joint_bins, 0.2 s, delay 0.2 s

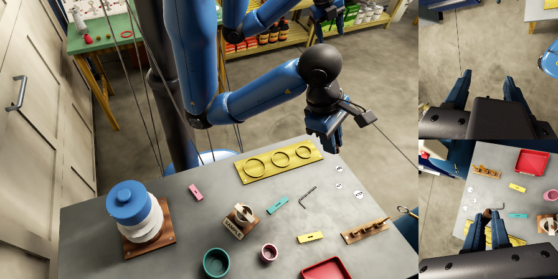R joints 5 -7 143 0 -112 -155, 412 -248 1135, 42 -4 -91, -47 -86 -18, 15. L joints 6 -7 144 0 -111 -75, 413 249 1136, 43 4 -90, -84 -34 -41, 58. Torso joints 832. Base. Camera 235 -656 1620, -19 58 -80, 96 27 -3

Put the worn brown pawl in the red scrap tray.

128 128 128 128 128 128 26 128 128 128 128 128 128 157 128 128 128 129
